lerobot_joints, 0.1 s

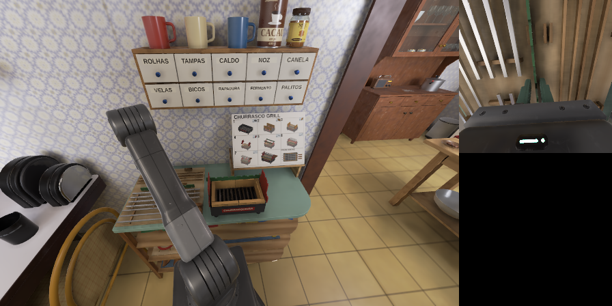R joints -27 58 76 0 46 125, 593 195 32, 0 0 -100, 99 -15 0, 18. Torso joints 494. Base. Camera -83 -18 749, 77 -18 -61, -23 -97 0
{"j1.pos": -26.7, "j2.pos": 58.1, "j3.pos": 76.0, "j4.pos": -0.2, "j5.pos": 45.9, "j6.pos": 125.3, "grip.pos": 16, "t1.pos": 493.8, "forward.pos": 0.0, "left.pos": 0.0, "turn_left.pos": 0.0}

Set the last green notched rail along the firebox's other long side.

{"j1.pos": -26.6, "j2.pos": 58.8, "j3.pos": 76.0, "j4.pos": -0.1, "j5.pos": 45.2, "j6.pos": 125.2, "grip.pos": 16, "t1.pos": 493.8, "forward.pos": 0.1, "left.pos": 0.2, "turn_left.pos": 0.0}
